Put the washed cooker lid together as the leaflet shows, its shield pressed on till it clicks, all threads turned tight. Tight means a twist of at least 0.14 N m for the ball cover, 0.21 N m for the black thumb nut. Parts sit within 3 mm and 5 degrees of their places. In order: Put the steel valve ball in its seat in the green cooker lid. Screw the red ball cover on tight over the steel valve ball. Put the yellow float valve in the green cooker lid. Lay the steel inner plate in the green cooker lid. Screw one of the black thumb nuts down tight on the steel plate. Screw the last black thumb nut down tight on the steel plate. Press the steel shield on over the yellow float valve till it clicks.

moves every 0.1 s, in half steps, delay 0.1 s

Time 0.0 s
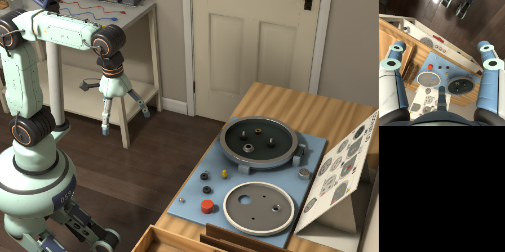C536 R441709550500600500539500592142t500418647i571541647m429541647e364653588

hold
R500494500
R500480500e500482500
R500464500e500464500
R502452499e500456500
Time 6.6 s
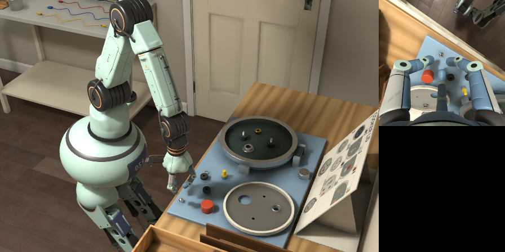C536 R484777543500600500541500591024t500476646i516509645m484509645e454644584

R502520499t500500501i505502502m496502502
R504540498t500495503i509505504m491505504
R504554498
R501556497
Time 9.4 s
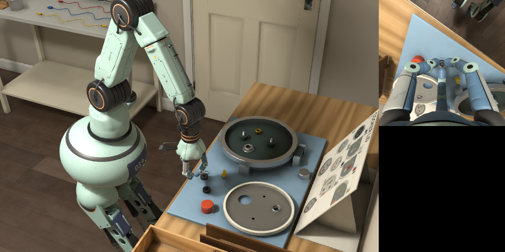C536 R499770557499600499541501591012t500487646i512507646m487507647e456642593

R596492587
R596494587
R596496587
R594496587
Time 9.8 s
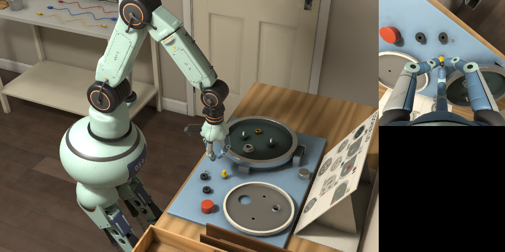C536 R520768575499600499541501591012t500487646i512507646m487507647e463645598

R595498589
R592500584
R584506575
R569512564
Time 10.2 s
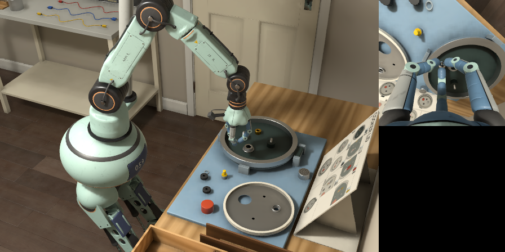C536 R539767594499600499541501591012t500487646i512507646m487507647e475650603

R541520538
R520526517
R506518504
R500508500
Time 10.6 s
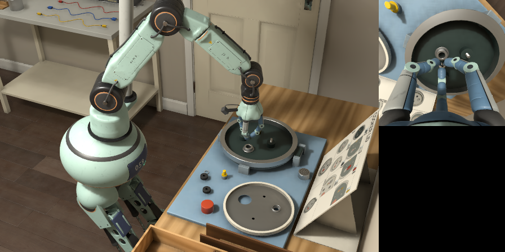C536 R547771601500600500541500591012t500487646i512507646m487507647e480654605

hold
hold
R499512498
R501526497
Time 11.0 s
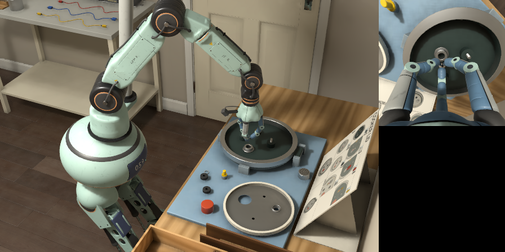C536 R547772601500600500541500591012t500487646i512507646m487507647e481654605

R501534497
R500532500
R500524500
R498516501t500502499i497498499m503498498
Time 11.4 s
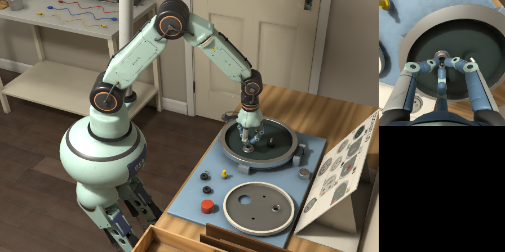C536 R547779601500600500541500591012t500487646i512507646m487507647e484657604

R500508500t500501500i499499500m501499500
R500500500t500499500i501501500m499501500
R500496500t500497500i503502500m497502500
R500496500t500495500i504503500m496503500
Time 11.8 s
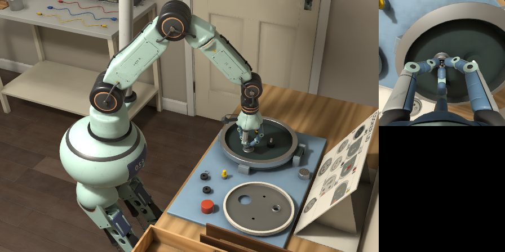C536 R547780601500600500541500591014t500486647i513508647m486508647e484657604

Ri503502500m497502500
R500498500t500497500i502501500
Rt500498500
Ri501500500
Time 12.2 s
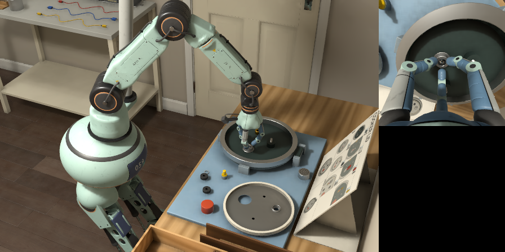C536 R547779601500600500541500591022t500481647i516510647m483510647e484657604

R500498500t500494500i505503500m495503500
R499480498t500483500i515509500m485509500
R496462491500498500500
R473460458500492500500i511506500m489506500
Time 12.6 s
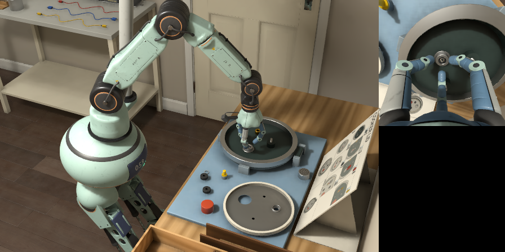C536 R547775600500600500540500592048t500467647i527516647m473516647e482655604

R452468421500484500500
R440482400500474500500
R435492394500466500500
R434498392498462501500
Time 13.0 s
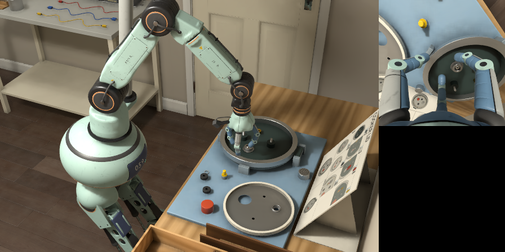C536 R535771580501600501523499597057t500463647i532518647m468518647e472650597

R435498394498460501500
R435500394499460503500
R435500394498460501500
R435502394498460501500
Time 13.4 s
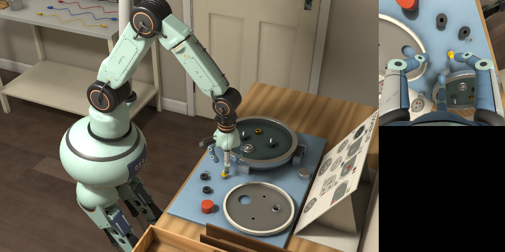C536 R521770557500600501493499600057t500463647i532518647m468518647e466648589

R436504398498462501500
R444510409498462501500
R453514423498462501500
R470516448498472501500
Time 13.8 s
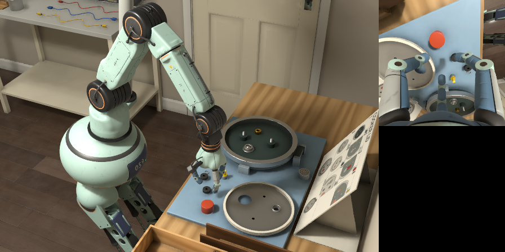C536 R509772537500600501466500594057t500463647i532518647m468518647e463650580

R482518469498482501500
R492512488498490501500
hold
R500502500
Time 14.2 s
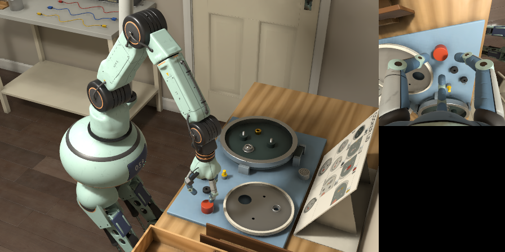C536 R506775533500600500457500590057t500463647i532518647m468518647e464651578

hold
R502504499
R504518498
R505538497
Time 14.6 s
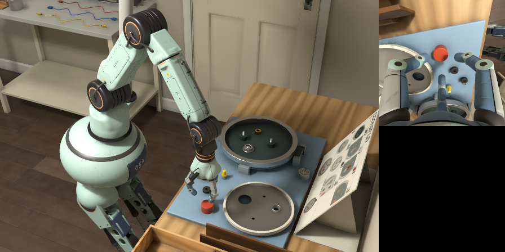C536 R506776533500600500457500590057t500463647i532518647m468518647e465652577

R504550498
R502552499
R500542500
R500528500t500505500i495497500m505497500
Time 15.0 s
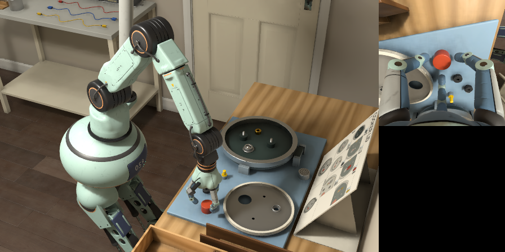C536 R507787532500600500457500590057t500463647i532518647m468518647e469657572

R500514500
Rt500505500
Rt500505500i495497500m505497500
Rt500505500i495497500m505497500
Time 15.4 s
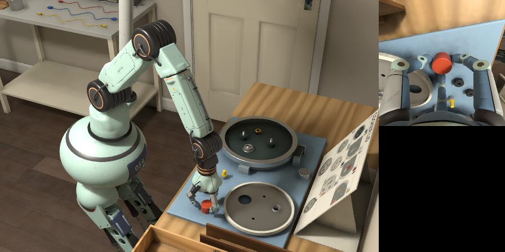C536 R507789532500600500457500590045t500469647i527515647m473515647e470658572

Rt500505500i495497500m505497500
Rt500505500i495497500m505497500
Rt500501499i498499499m502499499
Rt500509497i488493495m512493495
Rt500517493i479488489m521488489
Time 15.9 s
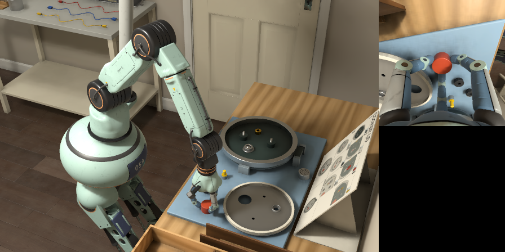C536 R507788532500600500457500590038t500473647i524514647m476514647e470658572

Rt500522490i473485484m527484484
hold
hold
R500480500500498500500
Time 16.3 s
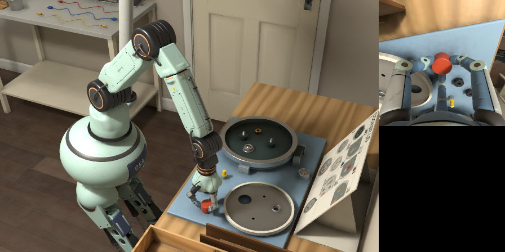C536 R507789532500600500457500590034t500475646i522513646m478513646e470658572

R503456505500496500500
R512430521500490500500
R526416543500482500500
R542426568500474500500
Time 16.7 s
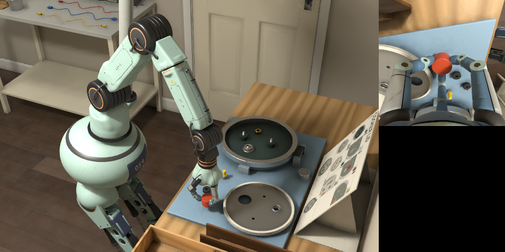C536 R509777536500600500452500588034t500475646i522513646m478513646e465651580

R554450587501470502500
R559474598503468501500
R565488604502466499500
R563498605502466499500
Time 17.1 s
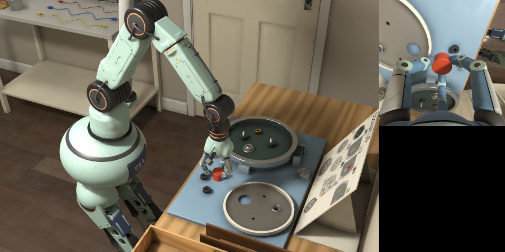C536 R520768555500600500433500575034t500475646i522513646m478513646e466647590

R563500605502468499500
R565502604502468499500
R565502604502466499500
R563506605502466499500
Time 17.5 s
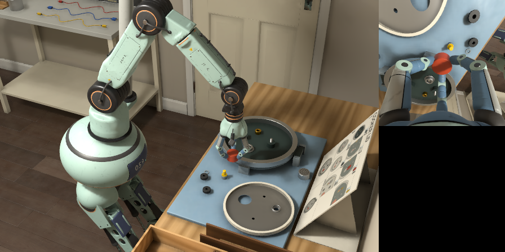C536 R534767578500600499417500556034t500475646i522513646m478513646e472649598

R560512600502468499500
R551524586502468499500
R539534566502470499500
R521536534502478499500
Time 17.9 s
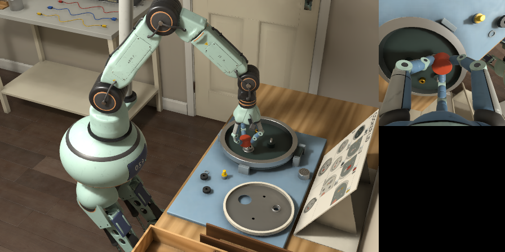C536 R546771598500600500406500534034t500475646i522513646m478513646e480654604

R507532510502488499500
R500520500500494500500
hold
hold
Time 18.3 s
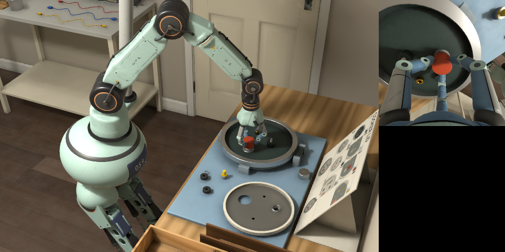C536 R548777601499600500403499525034t500475646i522513646m478513646e483656604

hold
hold
R500502500
R500506500
R500508500
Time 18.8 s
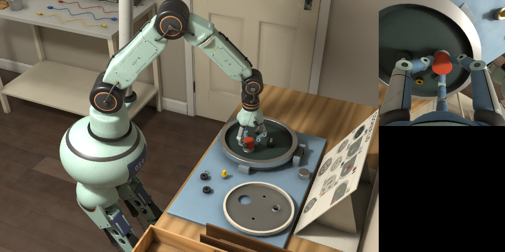C536 R548777601500600500403500525034t500475646i522513646m478513646e483657604

R500510500
R500510500
R500508500
hold
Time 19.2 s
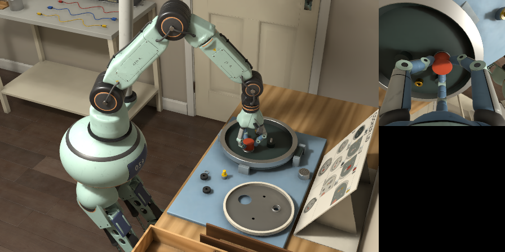C536 R548779601500600500403500525034t500475646i522513646m478513646e484657604

R500500500
hold
hold
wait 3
R500502500500526500500
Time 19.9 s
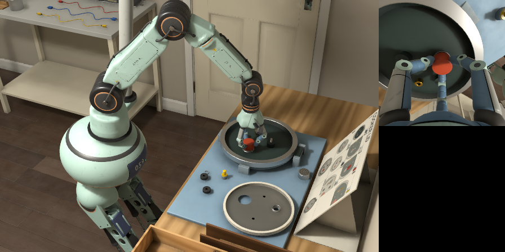C536 R548779601500600500403500525034t500475646i522513646m478513646e484657604

R500502500500556500500
R499502498500580500500
R499502498500594500500
R500502500500602500500
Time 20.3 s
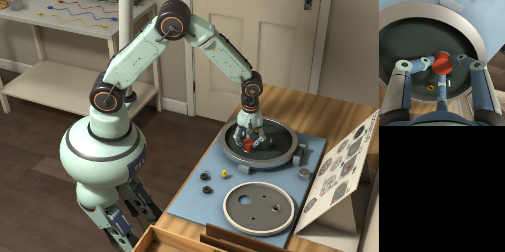C536 R548779601500600500431500572034t500475646i522513646m478513646e484657604

R500502500500604500500
R500502500500604500500
R499502498500604500500
R499502498500604500500
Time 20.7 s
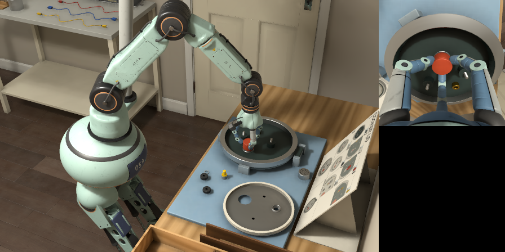C536 R547779601500600500502500600034t500475646i522513646m478513646e484657604

R500502500500604500500
R500502500501604502500
R500502500501604502500
R500502500500604500500
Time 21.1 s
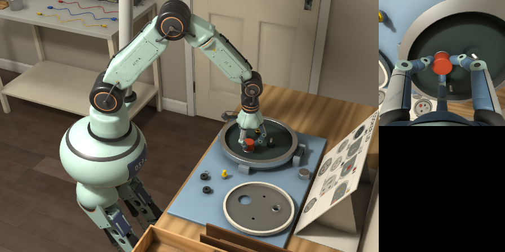C536 R547779601500600500571500570034t500475646i522513646m478513646e484657604

R500502500500604500500
R500502500500602500500
R500502500500602500500
R500502500500604500500
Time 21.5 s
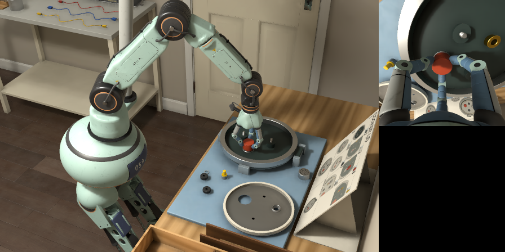C536 R547779601500600500600500500034t500475646i522513646m478513646e484657604

R500502500500606500500i474486486m524483486
R500502500500606500500
R500502500500604500500
R500502500500602500500
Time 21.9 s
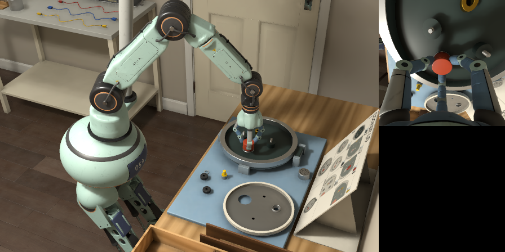C536 R547779601500600500571500430034t500475646i522513646m478513646e484657604

R500502500500604500500
R500502500500604500500
R500502500500604500500
R500502500500606500500
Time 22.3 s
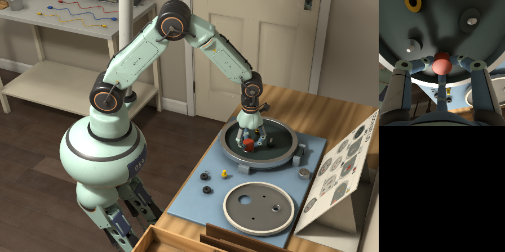C536 R547779601500600500501500400034t500475646i522513646m478513646e484657604

R500502500500604500500
R500502500498604501500
R500502500498604501500
R500502500500604500500
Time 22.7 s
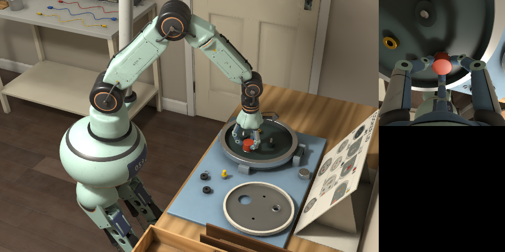C536 R548779601500600500431500428034t500475646i522513646m478513646e484658604

R500502500500600500500
R500502500500580500500
R500502500500558500500t500515493i480490490m519487490
R500502500500524500500t500505498i493496497m507495497
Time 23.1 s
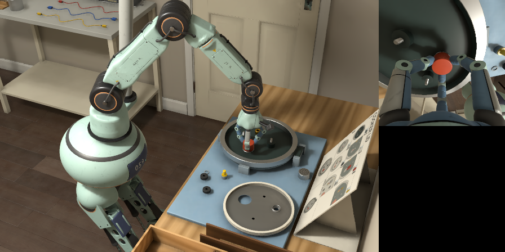C536 R548779601500600500402500480034t500475646i522513646m478513646e484658604

R500502500500490500500t500499500i501500500m499500500
R500502500500448500500t500497500i503502500m497502500
R500502500500412500500t500497500i503502500m497502500
R500502500500398500500
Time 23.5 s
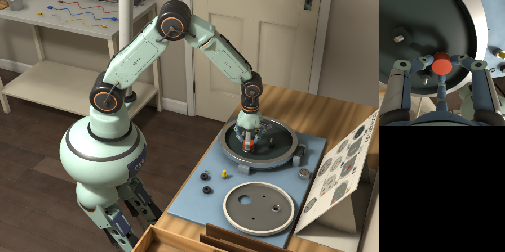C536 R547780601500600500414500450041t500471646i525515646m475514646e484658604

R500500500500396500500t500499500
R500498500500398500500t500499500i501500500m499501500
R500500500500398500500t500498500i501500500
R500500500500396500500m499501500
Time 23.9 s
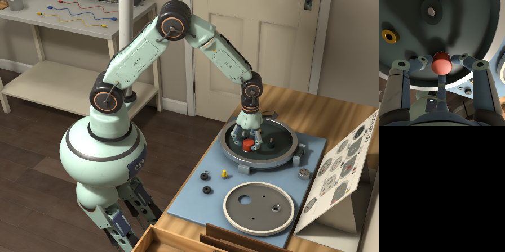C536 R547780601500600500474500404044t500470646i526515646m474515646e484658604

R500500500500396500500i501501500
R500500500502396499500
R500500500502398499500
R500500500500396500500
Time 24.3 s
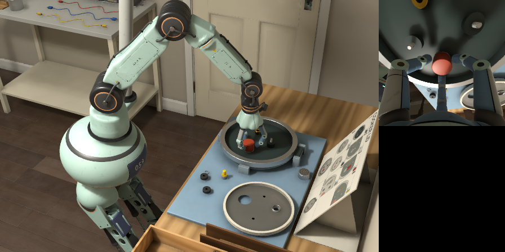C536 R547780601500600500548500412046t500469646i527516646m473516646e484658604

R500500500500396500500
R500500500500398500500
R500500500500398500500
R500500500500398500500
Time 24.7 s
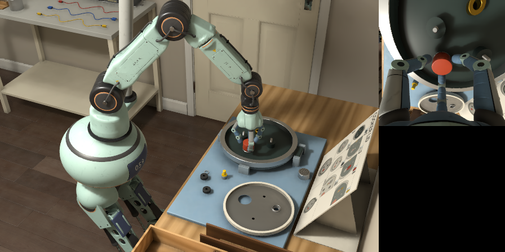C536 R547779601500600500596500472046t500469646i527516646m473516646e484657604

R500500500500398500500
R500500500500398500500
R500500500500398500500
R500500500500398500500
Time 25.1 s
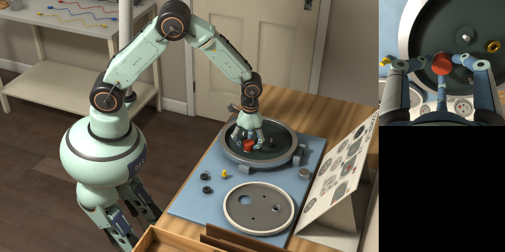C536 R547779601500600500589500546046t500469646i527516646m473516646e484657604

R500500500500396500500
R500500500500398500500
R500500500500398500500
R500500500500398500500
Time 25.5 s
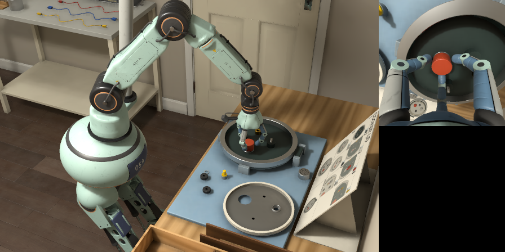C536 R547779601500600500531500595046t500469646i527516646m473516646e484658604

R500500500500398500500
R500500500500398500500
R500500500500398500500
R500500500500398500500
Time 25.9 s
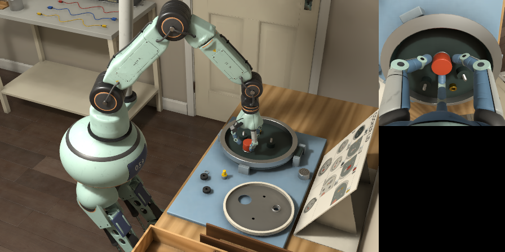C536 R547779601500600500457500590046t500469646i527516646m473516646e484658604

R500500500500398500500
R500500500500410500500
R500500500500424500500t500504500i497498500m504498500
R500500500500444500500
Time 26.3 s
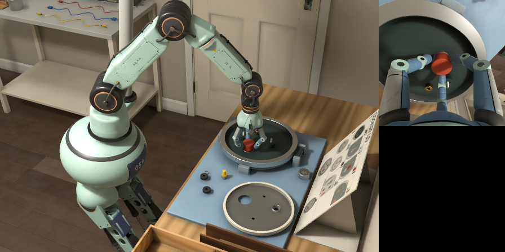C536 R547780601499600500410500543045t500469646i527516646m473515646e485658604

R500500500500464500500i497498500
R500500500500480500500t500504500i497498500m504498500
Rt500499500i497498500m504498500
Ri497498500m499500500
